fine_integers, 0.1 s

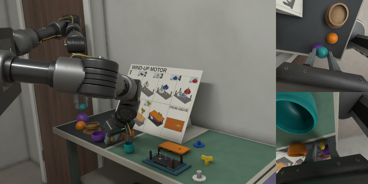R 480 -9 822, -29 56 -78, -89 -46 0, 36. L 370 285 894, 0 0 -100, -86 -50 0, 38. Camera 404 -1105 1271, 17 96 -23, 98 -18 -6
47976,-869,82202,-22809,13854,8093,3589,36976,28495,89368,27228,-15646,61,3781

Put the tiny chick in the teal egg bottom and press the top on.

47946,-850,82383,-24526,13467,6824,3589,36972,28461,89383,27226,-15648,63,3179
